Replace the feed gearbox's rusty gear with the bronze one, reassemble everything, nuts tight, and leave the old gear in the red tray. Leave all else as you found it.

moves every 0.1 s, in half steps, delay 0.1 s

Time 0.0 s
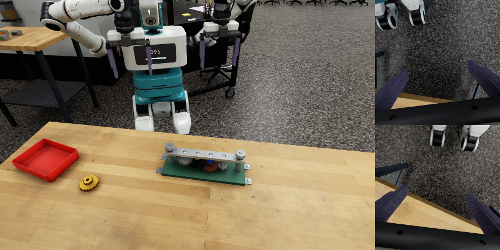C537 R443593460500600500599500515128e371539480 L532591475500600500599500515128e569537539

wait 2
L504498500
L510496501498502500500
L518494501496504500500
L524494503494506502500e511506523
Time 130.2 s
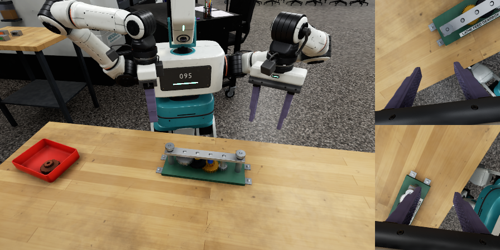C537 R470597395500600500484500599070e403530429 L556597380500600500414500551070e605559429

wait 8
R500500502
hold
R500500500
hold
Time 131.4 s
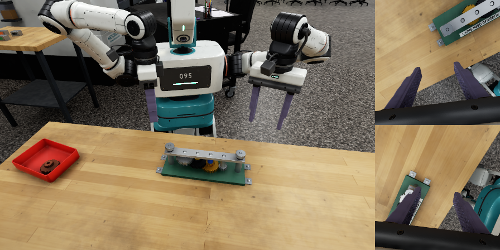C537 R470597396500600500484500599070e403530429 L556597380500600500414500551070e605559429

hold
hold
hold
hold
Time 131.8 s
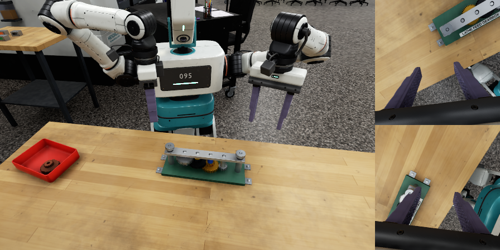C537 R470597395500600500484500599070e403530429 L556597380500600500414500551070e605559429

done
